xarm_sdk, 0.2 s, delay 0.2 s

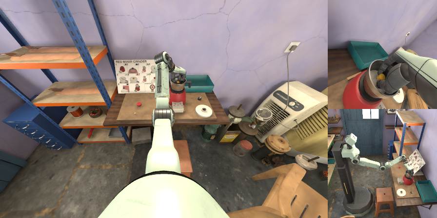R 848 -109 200, 7 -10 -99, 50 -86 13, 17, tips 19 38 148, 31 73 150, 9 75 149, -14 50 68. Base. Head 0 46. Camera 111 0 665, 69 0 -72, 0 -100 0
arm.set_servo_cartesian([847.5, -108.6, 199.9, 172.8, -0.7, 30.4])
arm.set_gripper_position(122)
arm.move_thumb(19.0, 38.0, 148.1)
arm.move_index(31.2, 72.7, 149.7)
arm.move_middle(8.5, 74.7, 149.0)
arm.move_ring(-13.6, 50.2, 68.3)
base.move(0.0, 0.0, 0.0)
head.move(-0.1, 46.0)

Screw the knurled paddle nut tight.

arm.set_servo_cartesian([846.6, -108.5, 199.9, 172.5, 0.1, 20.9])
arm.set_gripper_position(146)
arm.move_thumb(19.1, 37.0, 148.1)
arm.move_index(31.2, 73.7, 149.7)
arm.move_middle(8.5, 75.6, 149.0)
arm.move_ring(-13.6, 50.2, 69.4)
head.move(-0.2, 46.0)
